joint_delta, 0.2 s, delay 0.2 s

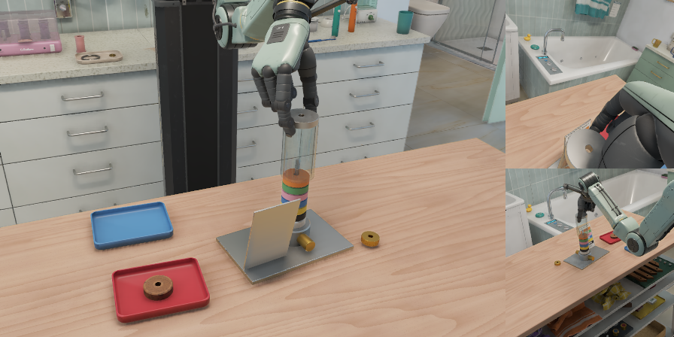R joints -5 29 97 -21 -90 55, 754 13 1099, 23 20 -95, 64 -77 0, 34, tips 19 20 148, 20 92 150, 8 54 76, -14 52 67. Torso joints 769. Camera 1489 -292 1438, -84 26 -48, 28 96 3

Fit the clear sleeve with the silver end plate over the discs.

R500495495500509504485t501513498i502487498m500500500r500500500
